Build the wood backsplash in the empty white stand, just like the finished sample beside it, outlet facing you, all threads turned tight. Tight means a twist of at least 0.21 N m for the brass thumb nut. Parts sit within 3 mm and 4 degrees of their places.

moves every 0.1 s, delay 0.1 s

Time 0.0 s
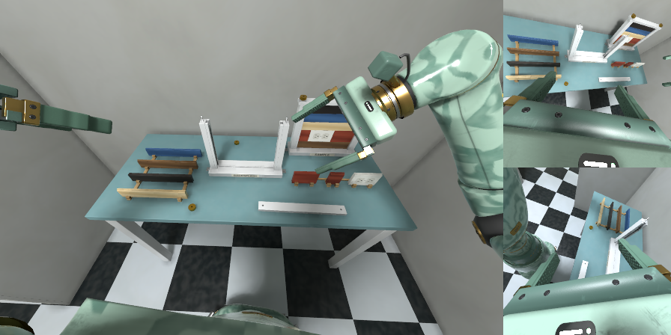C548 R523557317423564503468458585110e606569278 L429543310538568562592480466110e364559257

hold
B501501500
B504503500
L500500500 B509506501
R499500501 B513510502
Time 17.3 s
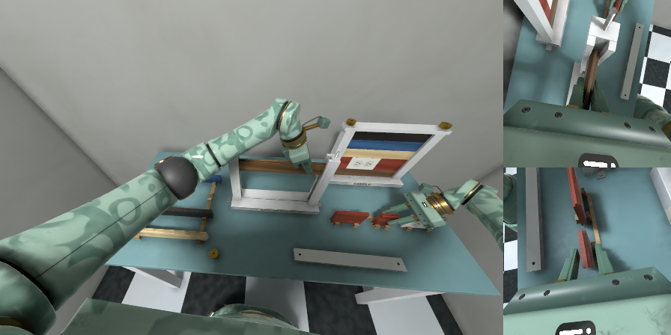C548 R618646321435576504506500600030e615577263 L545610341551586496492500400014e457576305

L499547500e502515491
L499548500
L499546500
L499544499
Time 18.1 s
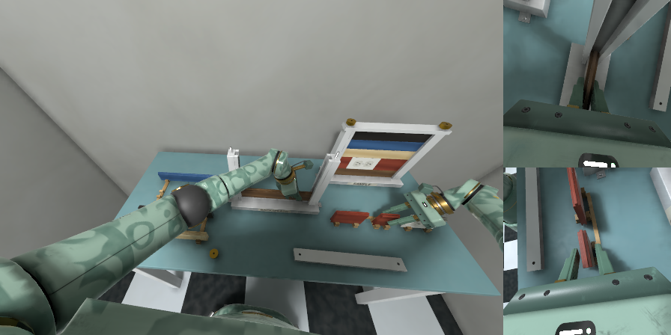C548 R618646320435576504506500600030e615577263 L546646341551586496493500400014e464585296

hold
L499503499
hold
hold
R500500500500500500470 L499503499500500501522
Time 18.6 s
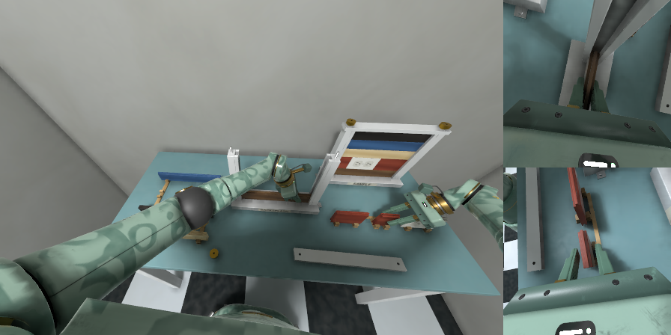C548 R618646321435576504506500600030e615577263 L546648341552585496493500400014e464585296

hold
hold
R500499500
hold
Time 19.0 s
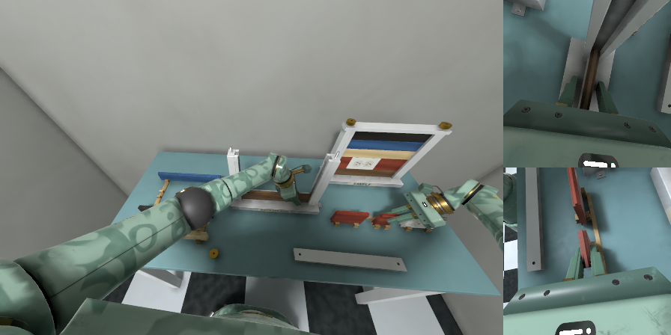C548 R618646321435576504506500600013e615577263 L546649341551586496493500400036e465585296

hold
L500499500
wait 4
R499499499
hold
hold
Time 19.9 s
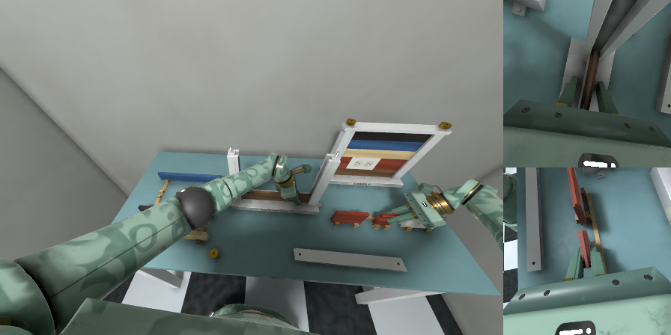C548 R618646320436576504506500600013e615577263 L546649341551586496493500400036e465585296

hold
R500483500 L500485500
R499465500 L499469499
R496454499 L492460493
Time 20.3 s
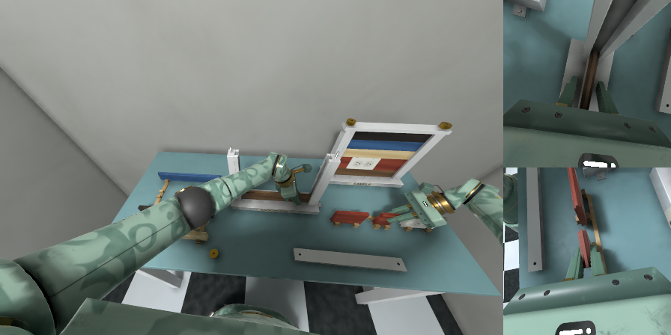C548 R618641321436576504506500600013e619574258 L546644341551586496493500400036e461584298

R491449498 L484461484499500499500e464506507
R484448499 L475475475499500498500
R477450499e511489481 L468488467500500498503
R469455499 L464496463499500498500
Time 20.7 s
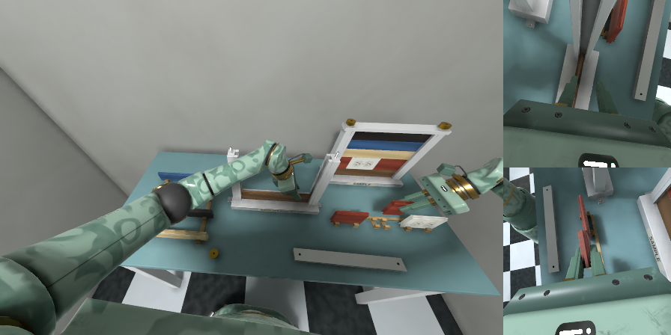C548 R613619320436577504506500600013e626568248 L537631333553585497493500400036e442590299

R463460498 L463498463499500498500
R458467498 L463499463499501498500
R453472499 L463499463499501498500
R450477499 L464498464499500498500
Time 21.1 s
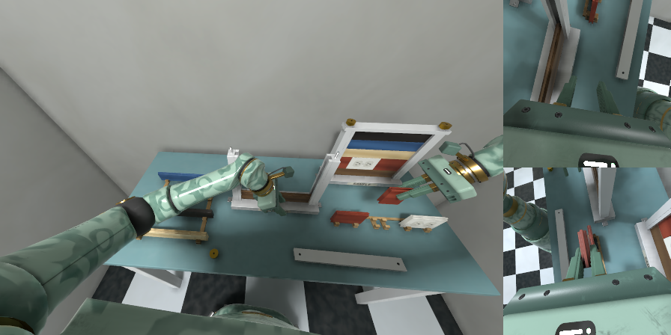C548 R596603320436576504506500600013e628566245 L521630317555583496493500400039e421595292

R448481498 L463498465499500498503e458507475
R449482499 L460498468499501498500
R448483501 L457498472499501498500
R448483504e486514522 L455498478499500498500
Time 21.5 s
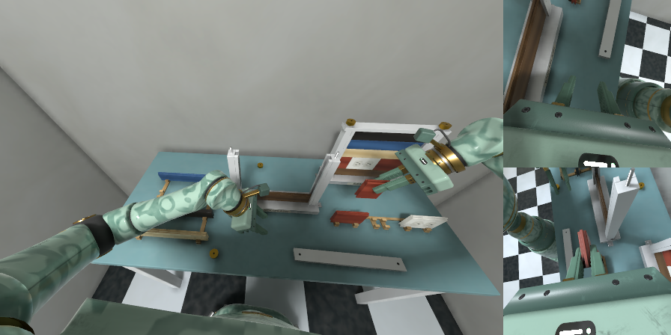C548 R573594319435576504506500600013e625570249 L504629302558581496493500400042e402596281

R448483506e482514527 L452498484499500497500
R450482508 L450498492499500497500
R450482511 L449498498500500498503
R450483514 L450497505500500498500
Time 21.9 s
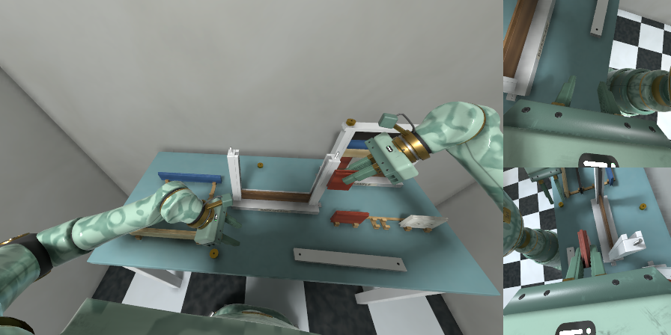C548 R551587322435576503506501600013e617574263 L483628297561579496494500400042e381586268

R451483516 L451497510499501498500
R452483518 L451497513499501498500
R452484520e465497535 L452499514500500498500
R453484521e462495534 L458506513500500498500
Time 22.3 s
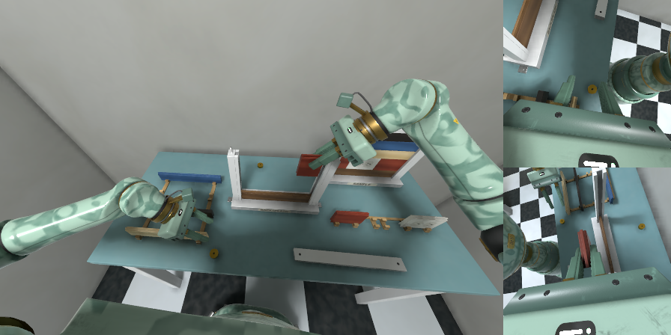C548 R529579329435576503506501600013e602572280 L461626301564577495493499400045e368571259

R453484521e462491531 L466514511500500498500
R453483522e461487528 L480520506
R454483522e460485525 L494522501
R454484521 L500514499
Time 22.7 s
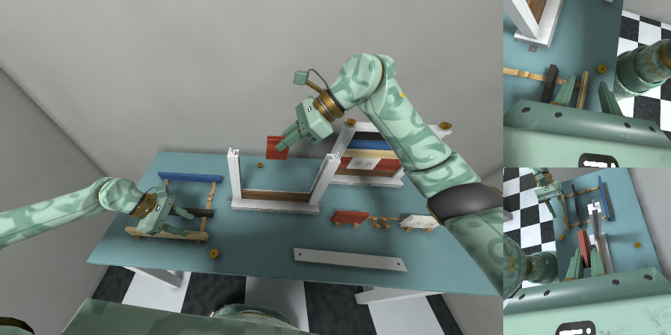C548 R507572338436576503505501600013e584566293 L449633305565576495493500400045e367570257

R457487520 L500504499
R470497514
R485508507
R496508503
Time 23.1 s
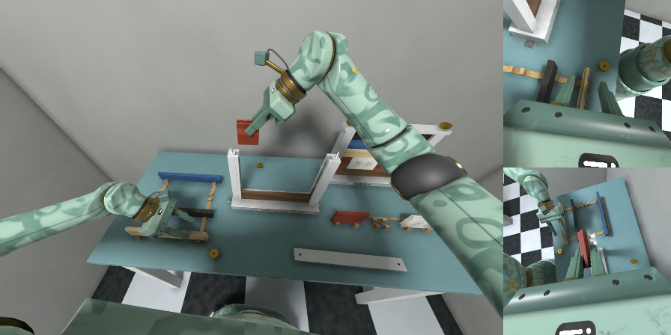C548 R491569345436577503505501600013e572562298 L449636305565576495493500400045e367570257

R500503501
hold
hold
R500510499
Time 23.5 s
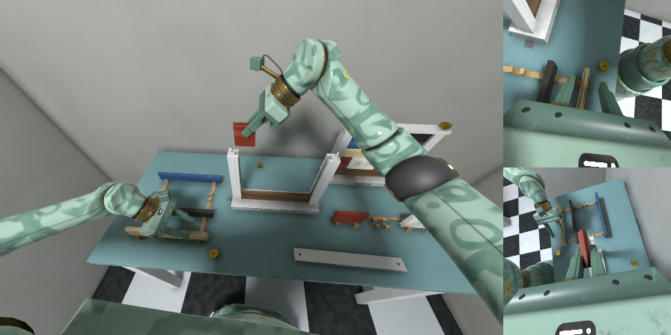C548 R491571345435576503506501600013e572562298 L449636305565576495493500400045e367570257

R500520498501500500500
R500523499
R500523499
R500529499e499519492
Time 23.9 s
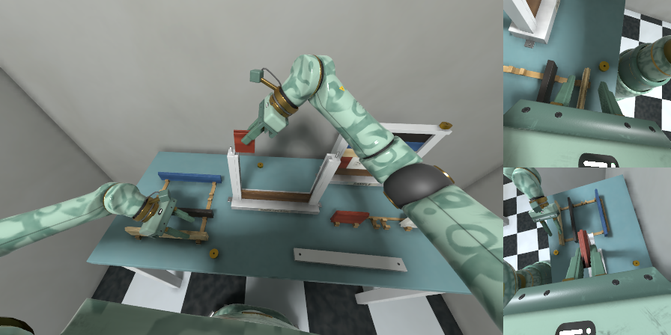C548 R490579345435576504506500600013e573568295 L449636305565576495493500400045e367570257

R501538500e498524490
R501544500
R500547500
R500548500
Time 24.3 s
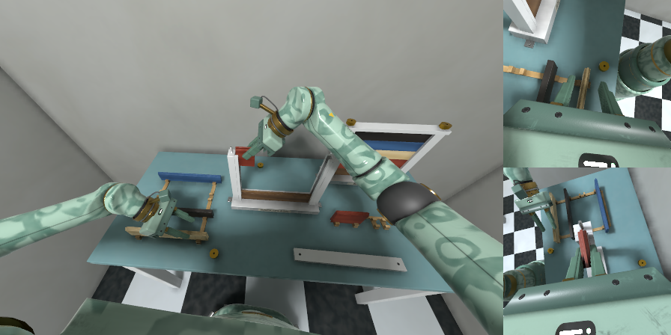C548 R490597345435576504506500600013e572579291 L449636305565576495493500400045e367570257

R500548499
R500547499e493521487
R500545500e491520488
R500537499
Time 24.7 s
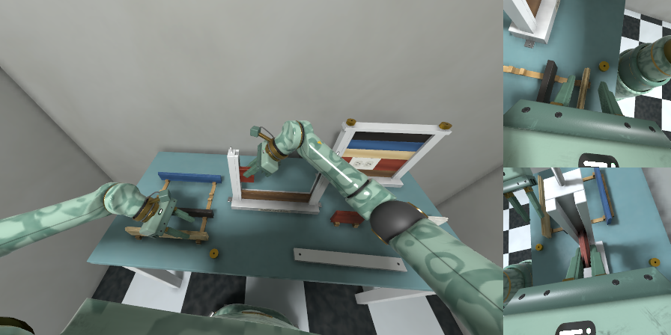C548 R490618345435576504506500600013e569588285 L449636305565576495493500400045e367570257

R501527499
R501518500
R500512500
R500506499
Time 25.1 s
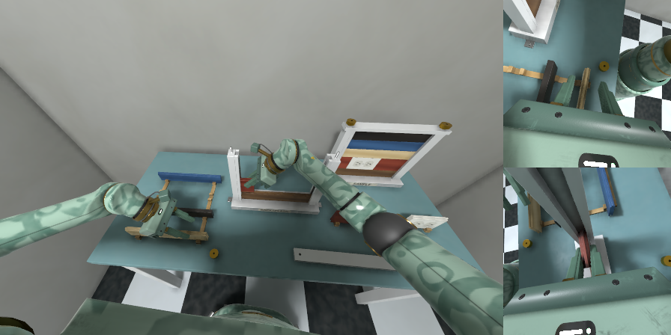C548 R490629346435576504506500600013e568591283 L449636305565576495493500400045e367570257

hold
hold
R500501500499500500523
hold
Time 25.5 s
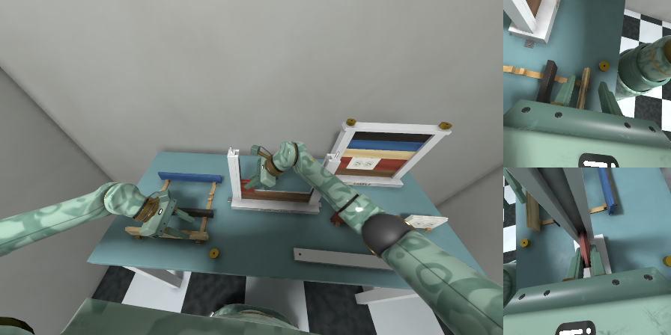C548 R490630346435576504506499600014e568591284 L449636305565576495493500400045e367570257

R500500500500500500500
hold
hold
hold
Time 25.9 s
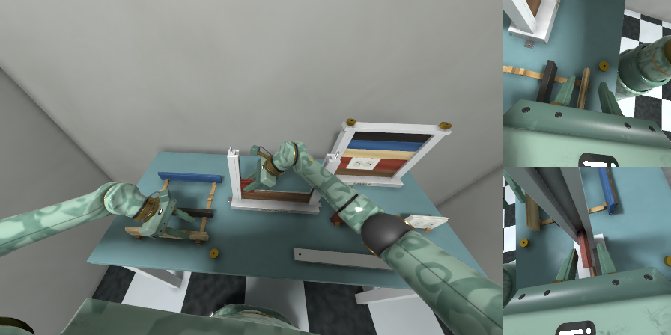C548 R490630346435576504506500600036e568591283 L449636305565576495493500400045e367570257

hold
R500482499
R501466497
R507460488500500499500
R514464476500500498500e526497495
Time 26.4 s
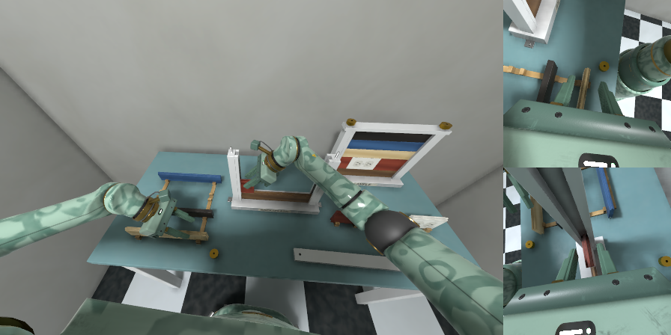C548 R491621344435576504506500600036e573588285 L449636305565576495493500400045e367570257

R521479463500500498500
R527494455499500497500
R531502454499499497500
R536503457499499497503
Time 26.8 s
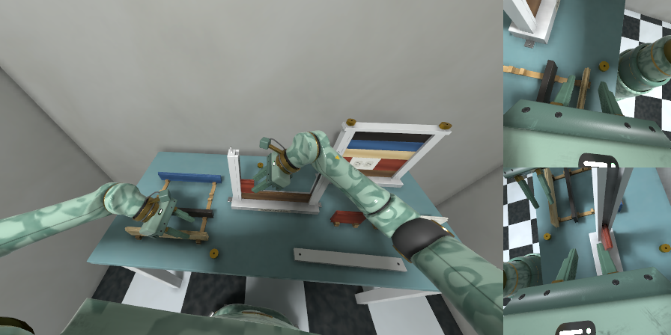C548 R501613328439579505507499600036e589590276 L449636305565576495493500400045e367570257

R542504464499500496500e538501470
R547504470499500496500e538497469
R551504477499499496500e538491470
R554505485499499496500
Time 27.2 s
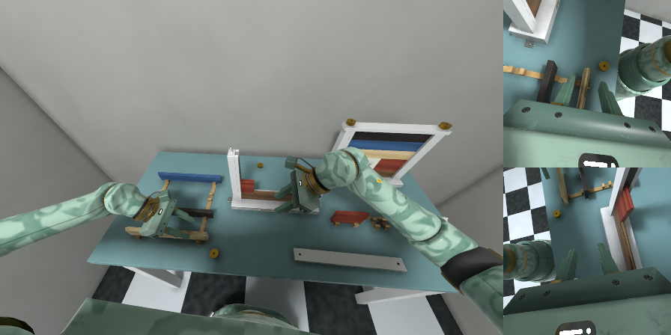C548 R517615315442582505507499600039e602590266 L449636305565576495493500400045e367570257

R555504493499499496500
R555504499499500496500
R556504502499500497500
R556504503499500497503
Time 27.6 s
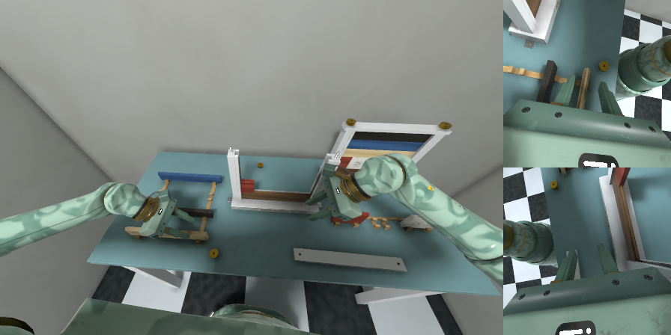C548 R545617312447585504507500600039e619580251 L449636305565576495493500400045e367570257

R556504504499500496500
R556503504499500496500e514484485
R556503504500500496500
R555504503500500496500
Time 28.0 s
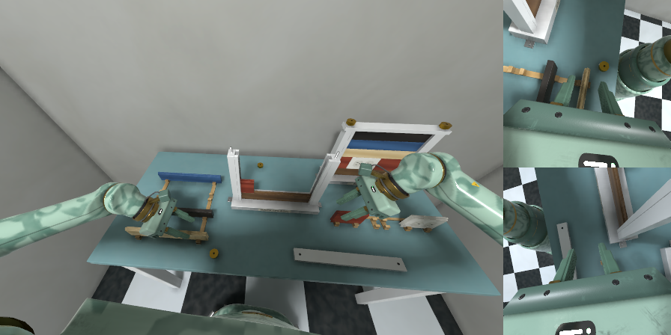C548 R569618314452587503507500600042e626572244 L449636305565576495493500400045e367570257

R555503503500500496500
R555503504499500497500
R555503504499500497500
R555503504500500496500 L500500500
